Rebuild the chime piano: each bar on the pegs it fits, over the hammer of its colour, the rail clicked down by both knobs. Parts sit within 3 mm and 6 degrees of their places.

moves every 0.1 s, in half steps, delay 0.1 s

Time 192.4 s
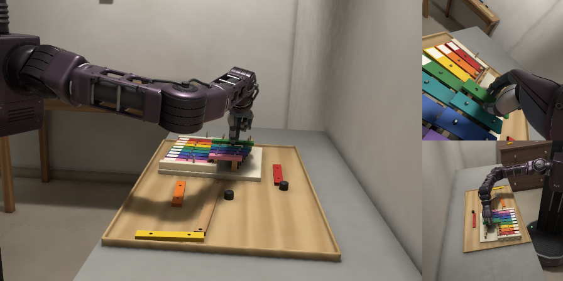C516 R520582547496600501515499599018t513524604i521554606m506554605r491534550l482535543e488545465

Rt500498500i500502500m500502500
Rt500496500i500505500m500504500
Rt500495500i500508500m500507500r500500501l500500501
Rt500494500i499506500m500505500r500500503l501498502
Rt500495500i499503500l500499504
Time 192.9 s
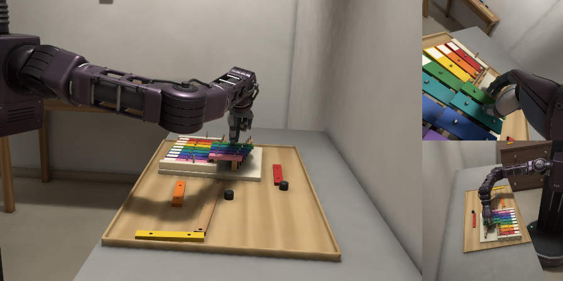C516 R520582547496600501515499599024t513521604i521557606m506557606r491534550l482535543e488545465

Rt500496500i499500500r500500503l500499503
R497490500m499500500r500501503
R497472500r500500502l500500501
R496464489t500501500l501500501
R489470471t500503500r500500501l501500501
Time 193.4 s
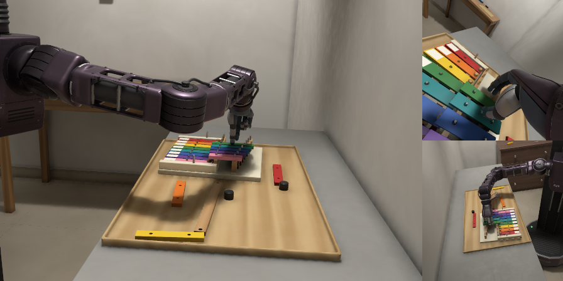C516 R519580547496600501515499599034t513515604i520561606m505561606r491534555l482533547e489544465

R480482438500498500500l500500501
R470492405500496500500l500500501
R464496380500494500500l500500501
R462498374498494499500l500500501e433390407
R462498371498494499500l500500501e425406418
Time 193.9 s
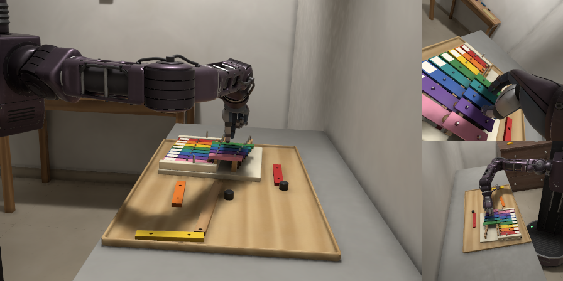C516 R515576533497600501513499599031t513518604i520561606m505561606r491534556l482533548e482529449

R462498371e418434423
R463500369500496500500l501500501e414456428
R462500371500494500500e414470435
R460500370498494499500e413486439
R462500371498494499500e414498445
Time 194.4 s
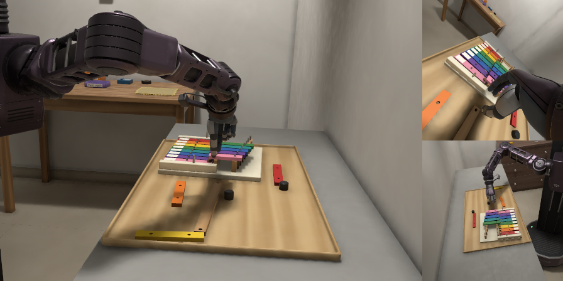C516 R505576497498600501509499600031t513518604i520561606m505561606r491534556l482533550e461512430

R462500374499494502500e416506452
R462500371499494502500e418504461
R462500374498494499500
R463500372498494499500
R463504372497494500500
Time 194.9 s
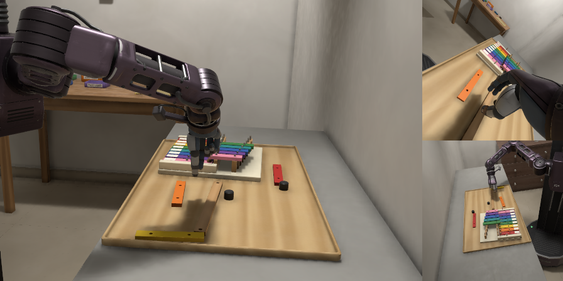C516 R495576465499600501504499600031t513518604i520561606m505561606r491534556l482533550e439512418

R463510372497494500500
R467530390497494500500
R475556419e489530491
R484568452497496500500e510518497
R495562481e517512501
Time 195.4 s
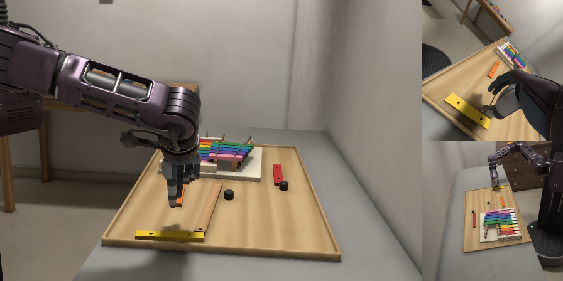C516 R487582436500600501500499600031t513518604i520561606m505561606r491534556l482533550e427519414

R498542496e514510501
hold
hold
hold
R500500503500500500500
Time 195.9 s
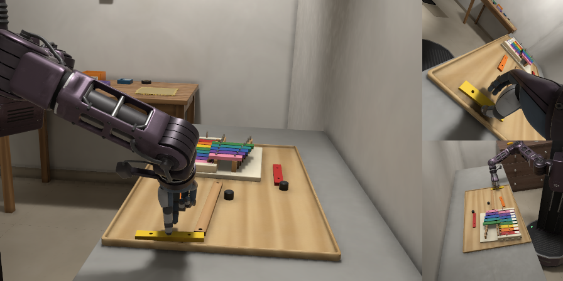C516 R486591434500600500499500600031t513518604i520561606m505561606r491534556l482533550e429520414

hold
hold
R501502506
R501506506
R501512506
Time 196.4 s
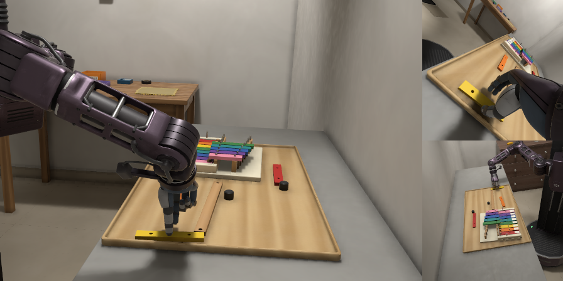C516 R486591434500600500499500600031t513518604i520561606m505561606r491534556l482533550e429521414

R500518503
R499522502
R498518503
hold
hold
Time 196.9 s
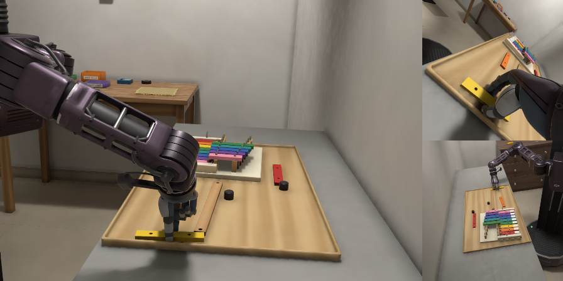C516 R486596434500600500499500600030t513518604i520561606m505561605r491534556l482533550e430523414

hold
Rt500505500i500494500m500495500
hold
Rt500505500i500493500m500494500
R500502500t500505500i500492499m500494500
Rt500504500i500491499m500494500
Rt500499500i500491499m500499499
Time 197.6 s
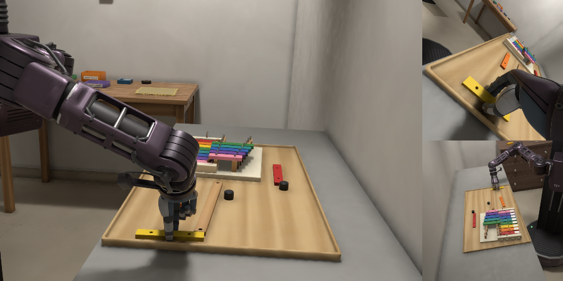C516 R486596434500600500499500600021t513522605i520557606m505556606r491534556l482533550e430523414

Rt500504499i500497499m500497499
Rt501510497i499496498m500496498r500500498l500500499
Rt501514496i499495498m500494498l500500498
Ri499493498r500500497
R500486503t501511497l501500498
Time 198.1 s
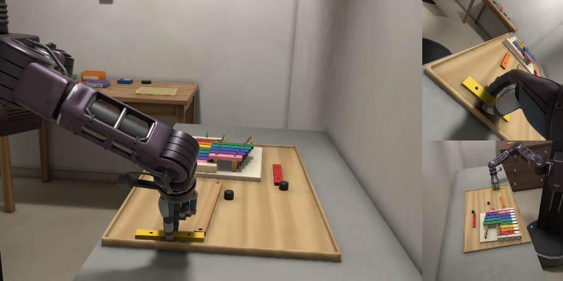C516 R486596434500600500499500600018t513523604i520554606m505554605r491534555l482533549e430523414

R501458508r500500498l501501498
R507428531r500500498
R516408564500502500500e506444512
R526416594r500500498l500500498e520446516
R531446616500504500500e536460518
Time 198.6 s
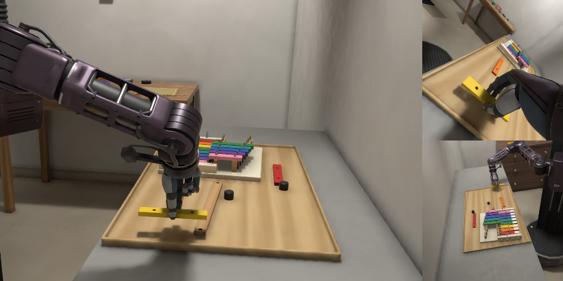C516 R488584440500600500500500600018t513523604i521554606m505554605r492534552l483534546e430516415

R533476623e551478519
R534492626503504500500r500501498l500500498e561488523
R534498626503504500500e567490527
R534500626501506498500
R534502626r500501498l500501499
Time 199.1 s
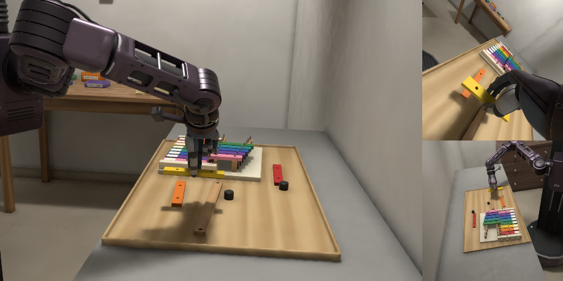C516 R496576469499600500502500600018t513523604i521554606m505554605r492535549l482534543e443509421

R535500627501504498500
R534500626501504498500
R535500627501504498500
R535500627501504498500
R535500627501506498500e581532569
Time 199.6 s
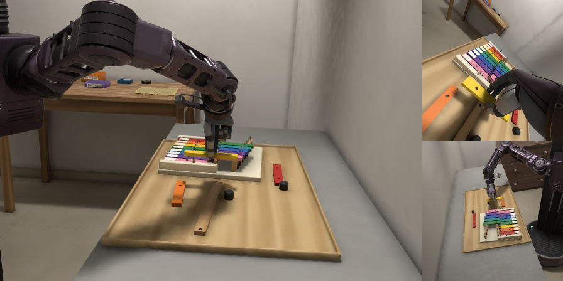C516 R505576500500600499506501600018t513523604i521554606m505554605r492535547l482535542e463509433

R534500626
R532502627
R534502626501504498500
R536502622501506498500e561668601
R537500615501508498500e544648619
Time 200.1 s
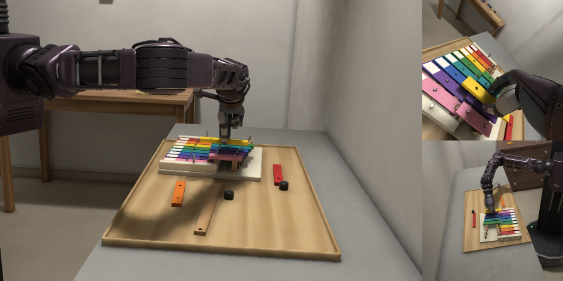C516 R513576531500600499508501600018t513523604i521554606m505554605r492535547l482535542e482528450

R530498610e531600626
R521500587498504499500e519548596
R510502551e511512554
R505508519
R502516504501500498500
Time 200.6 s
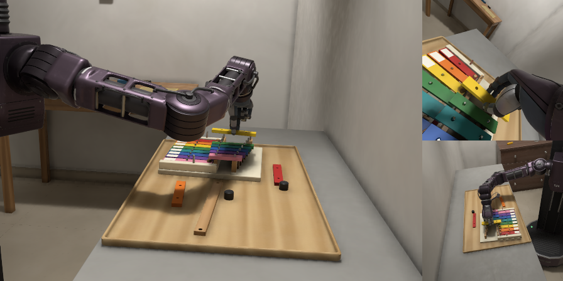C516 R520577553499600499512501599018t513523604i521554606m505554605r492535547l482535542e490550474

R500518500
hold
hold
hold
Rt502511497r499499502
hold
